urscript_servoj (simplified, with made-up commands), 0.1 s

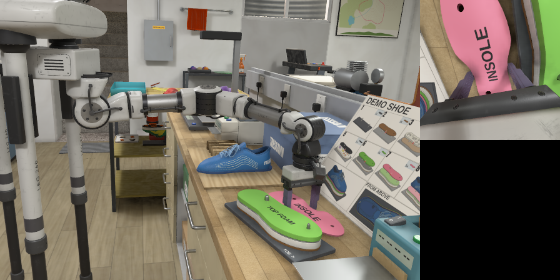R joints -21 95 97 69 -97 -85 19, 860 -140 12, 1 0 -100, -91 -42 -1, 77. Torso joints 686. Base. Camera 626 -1043 445, -2 96 -27, 100 4 4
servoj([-0.3711, 1.6544, 1.6908, 1.1973, -1.6870, -1.4852, 0.3258])
rq_move(76)
set_torso([0.686])
set_base([0.000, 0.000, 0.0000])

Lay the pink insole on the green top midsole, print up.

servoj([-0.3715, 1.6564, 1.6895, 1.1991, -1.6842, -1.4841, 0.3225])
rq_move(78)
